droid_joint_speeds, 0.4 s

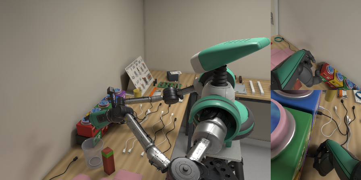R joints 60 4 -46 40 21 -83 136, 656 -142 24, 38 33 -86, -18 -89 -42, 0, tips 14 39 106, 19 53 108, 6 45 63, -11 43 56, -22 42 51. L joints 54 78 -41 121 58 -49 116, 545 241 358, 50 -73 -46, -76 -63 17, 15, tips 18 -26 107, 17 -68 107, 6 -43 74, -10 -40 67, -21 -39 60. Torso joints 345. Base. Camera 53 972 895, 33 -84 -43, -94 -35 -4

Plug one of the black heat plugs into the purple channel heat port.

[0.12, -0.12, 0.01, -0.31, 0.00, 0.12, -0.06, 1.00, 0.000, 0.000, 0.000, 0.000, 0.000, 0.000, 0.000, 0.000, 0.000, 0.000, 0.000, 0.000, 0.000, 0.000, 0.000, 0.00, -0.01, 0.00, -0.01, 0.00, 0.00, 0.00, 0.84, 0.000, 0.000, 0.000, 0.000, 0.000, 0.000, 0.000, 0.000, 0.000, 0.000, 0.000, 0.000, 0.000, 0.000, 0.000, 0.000, 0.000, 0.000, 0.000]
